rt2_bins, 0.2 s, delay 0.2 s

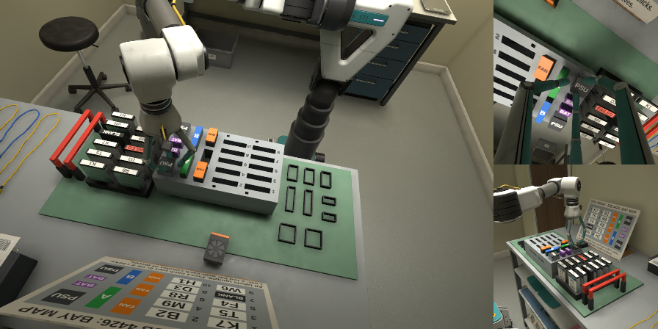R 523 -451 962, 0 0 -100, -1 -100 1, 32, tips 0 -21 199, 20 11 201, -19 12 201. Base. Camera 870 -250 1538, -56 -1 -83, -16 98 10

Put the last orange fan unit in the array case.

0 145 149 131 128 128 180 153 128 122 128 129 129 128 125 129 127 128 128 128
